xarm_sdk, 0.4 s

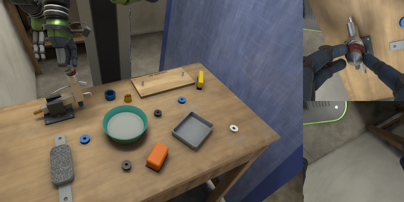R 155 -221 106, 18 0 -98, 98 0 18, 126, tips 0 -75 146, 12 74 147, -12 74 147. L 393 -45 193, -1 0 -100, 100 5 -1, 21, tips 0 21 145, 12 -17 146, -12 -17 146. Camera 923 180 563, -71 6 -70, 3 100 6
right.set_servo_cartesian([155.2, -221.0, 106.3, 169.8, 0.1, 90.0])
right.set_gripper_position(850)
right.move_thumb(0.0, -74.9, 145.6)
right.move_index(11.5, 73.7, 146.7)
right.move_middle(-11.5, 73.7, 146.7)
left.set_servo_cartesian([393.0, -45.0, 192.8, -179.3, -0.3, 92.9])
left.set_gripper_position(143)
left.move_thumb(0.0, 21.4, 145.1)
left.move_index(11.5, -16.8, 146.1)
left.move_middle(-11.5, -17.0, 145.8)

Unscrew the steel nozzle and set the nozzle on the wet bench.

right.set_servo_cartesian([155.6, -220.8, 106.3, 169.8, 0.1, 90.0])
right.move_index(11.5, 73.6, 146.8)
right.move_middle(-11.5, 73.6, 146.7)
left.set_servo_cartesian([394.6, -44.3, 193.5, -179.9, 0.0, 59.6])
left.set_gripper_position(61)
left.move_thumb(0.0, 12.2, 142.1)
left.move_index(11.5, -10.0, 143.8)
left.move_middle(-11.5, -11.3, 144.4)
